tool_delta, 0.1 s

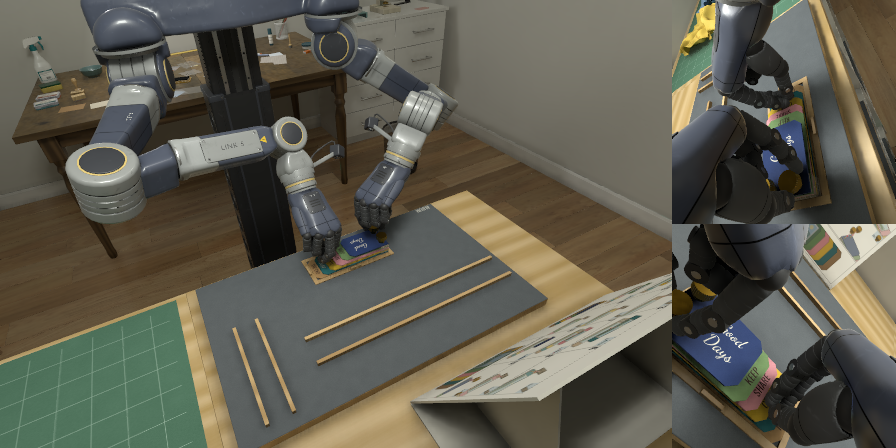R -58 526 578, -9 99 -5, 56 1 -83, 0, tips 14 41 124, 23 48 124, 6 49 125, -10 43 58, -21 41 52. L 44 505 639, 0 100 -1, 74 0 67, 2, tips 5 -34 125, 25 -57 126, 7 -45 69, -10 -41 62, -21 -41 55. Base. Camera 571, -4 61 79, 100 6 0

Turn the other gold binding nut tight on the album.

R499499507501499500500t502506498i500499500m500498499r500500500l500500500 L499499501500500500499t496499500i504499500m500500499r500500500l500500500 B500500500
